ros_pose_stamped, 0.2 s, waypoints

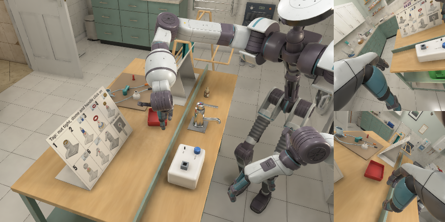R 636 -314 134, -2 0 -100, -87 -50 2, 54, tips 21 21 153, 34 95 155, 9 95 154. L 752 229 232, 0 0 -100, -83 56 0, 119, tips 22 14 152, 30 -130 154, 6 -130 154. Base. Camera 1320 396 985, -55 -56 -62, -72 70 0
right_pose: {position: {x: 0.6364, y: -0.3141, z: 0.1337}, orientation: {x: 0.865, y: -0.502, z: -0.009, w: 0.008}}
right_gripper: {position: 0.0539}
right_thumb: {thumb_x: 0.0211, thumb_y: 0.0208, thumb_z: 0.1532}
right_index: {index_x: 0.0338, index_y: 0.0949, index_z: 0.1546}
right_middle: {middle_x: 0.0092, middle_y: 0.0952, middle_z: 0.1544}
left_pose: {position: {x: 0.7524, y: 0.2289, z: 0.2320}, orientation: {x: -0.469, y: 0.883, z: 0.000, w: 0.001}}
left_gripper: {position: 0.1190}
left_thumb: {thumb_x: 0.0215, thumb_y: 0.0136, thumb_z: 0.1519}
left_index: {index_x: 0.0299, index_y: -0.1296, index_z: 0.1536}
left_middle: {middle_x: 0.0058, middle_y: -0.1302, middle_z: 0.1545}
base: {forward: 0.0000, left: 0.0000, turn_left: 0.000}

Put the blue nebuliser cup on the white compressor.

right_pose: {position: {x: 0.6308, y: -0.4202, z: 0.1337}, orientation: {x: 0.917, y: -0.399, z: -0.003, w: 0.011}}
right_thumb: {thumb_x: 0.0212, thumb_y: 0.0210, thumb_z: 0.1532}
right_index: {index_x: 0.0338, index_y: 0.0951, index_z: 0.1546}
right_middle: {middle_x: 0.0092, middle_y: 0.0951, middle_z: 0.1544}
left_pose: {position: {x: 0.7530, y: 0.2291, z: 0.2314}, orientation: {x: -0.471, y: 0.882, z: 0.002, w: 0.002}}
base: {forward: -0.0007, left: 0.0003, turn_left: 0.000}
